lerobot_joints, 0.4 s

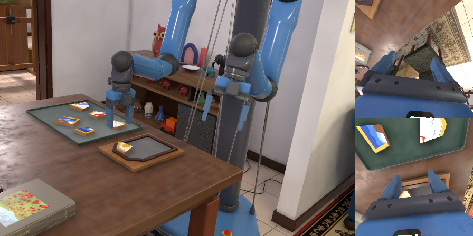R joints -6 11 95 0 -106 -72, 503 -168 70, 1 1 -100, -98 20 -1, 71. L joints 4 11 119 0 -110 26, 524 249 203, 34 3 -94, -48 87 -15, 94. Torso joints 687. Base. Camera 1419 685 558, -78 -52 -34, -58 81 10
{"right_j1.pos": -6.4, "right_j2.pos": 11.5, "right_j3.pos": 95.0, "right_j4.pos": 0.2, "right_j5.pos": -106.0, "right_j6.pos": -72.1, "right_grip.pos": 75, "left_j1.pos": 4.3, "left_j2.pos": 10.7, "left_j3.pos": 119.4, "left_j4.pos": -0.1, "left_j5.pos": -110.4, "left_j6.pos": 25.8, "left_grip.pos": 100, "t1.pos": 687.5, "forward.pos": 0.0, "left.pos": 0.0, "turn_left.pos": 0.0}

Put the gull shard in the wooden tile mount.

{"right_j1.pos": 4.2, "right_j2.pos": 0.3, "right_j3.pos": 105.3, "right_j4.pos": -0.1, "right_j5.pos": -105.6, "right_j6.pos": -76.2, "right_grip.pos": 75, "left_j1.pos": 4.3, "left_j2.pos": 10.7, "left_j3.pos": 119.4, "left_j4.pos": -0.1, "left_j5.pos": -110.4, "left_j6.pos": 25.7, "left_grip.pos": 100, "t1.pos": 687.5, "forward.pos": 0.0, "left.pos": 0.0, "turn_left.pos": 0.0}
